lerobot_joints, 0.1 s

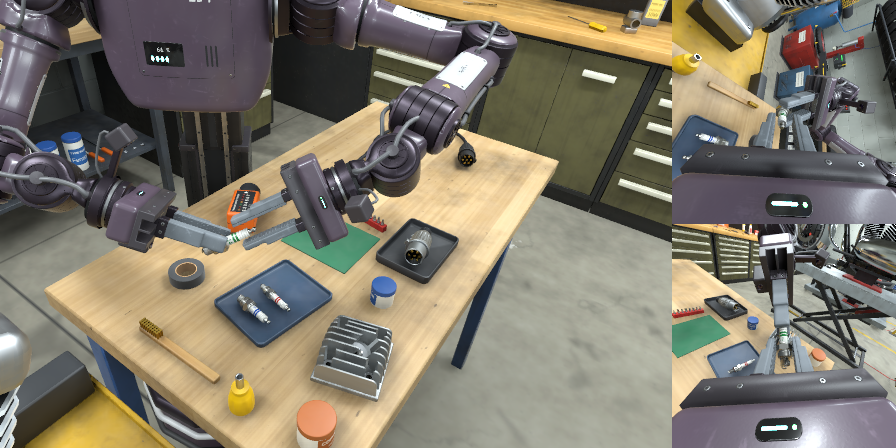R joints 30 19 -26 103 -68 -5 -159, 481 87 192, 11 94 -31, 94 0 34, 23. L joints 61 74 -68 113 -35 34 -53, 477 124 203, 15 -90 -40, -31 -43 85, 24. Torso joints 769. Base. Camera 968 176 588, -79 10 -60, 8 99 7
{"right_j1.pos": 30.3, "right_j2.pos": 19.0, "right_j3.pos": -26.2, "right_j4.pos": 102.7, "right_j5.pos": -67.7, "right_j6.pos": -5.0, "right_j7.pos": -158.8, "right_grip.pos": 21, "left_j1.pos": 61.3, "left_j2.pos": 74.4, "left_j3.pos": -67.9, "left_j4.pos": 112.9, "left_j5.pos": -34.7, "left_j6.pos": 34.3, "left_j7.pos": -52.7, "left_grip.pos": 22, "t1.pos": 768.7, "forward.pos": 0.0, "left.pos": 0.0, "turn_left.pos": 0.0}

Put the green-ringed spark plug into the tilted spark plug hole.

{"right_j1.pos": 30.3, "right_j2.pos": 19.0, "right_j3.pos": -26.2, "right_j4.pos": 102.6, "right_j5.pos": -67.7, "right_j6.pos": -5.0, "right_j7.pos": -158.8, "right_grip.pos": 0, "left_j1.pos": 61.5, "left_j2.pos": 73.9, "left_j3.pos": -67.9, "left_j4.pos": 112.4, "left_j5.pos": -35.2, "left_j6.pos": 34.8, "left_j7.pos": -53.1, "left_grip.pos": 0, "t1.pos": 768.7, "forward.pos": 0.0, "left.pos": -0.1, "turn_left.pos": 0.0}
